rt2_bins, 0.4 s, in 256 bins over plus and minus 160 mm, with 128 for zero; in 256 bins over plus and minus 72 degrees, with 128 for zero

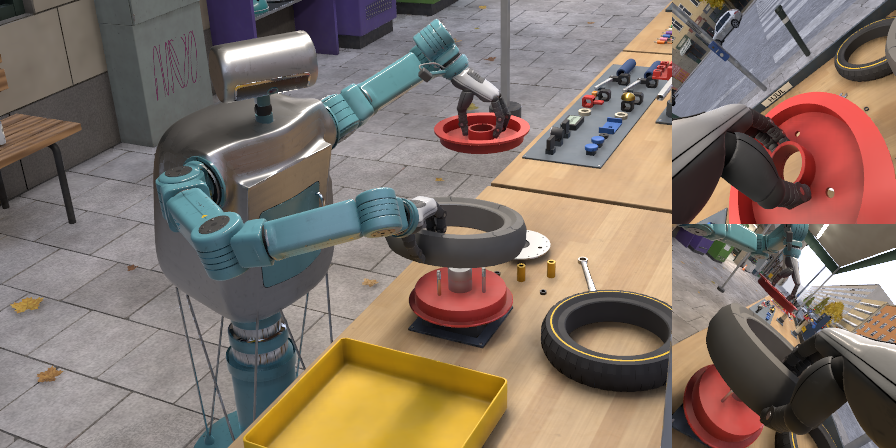R 576 -96 230, -2 38 -92, -5 92 39, 41, tips 13 15 124, 21 72 126, 5 72 127. L 442 324 282, 0 0 -100, -94 -34 0, 50, tips 16 -13 125, 22 -78 125, 4 -79 126. Base. Camera 1432 -1344 1020, -58 68 -44, 78 62 -8

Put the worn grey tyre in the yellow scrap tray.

0 130 74 129 127 129 114 185 129 128 128 128 128 128 128 128 128 128 128 128 128 128 128 160 128 128 128 128 128 128 128 128 128 128 128 128
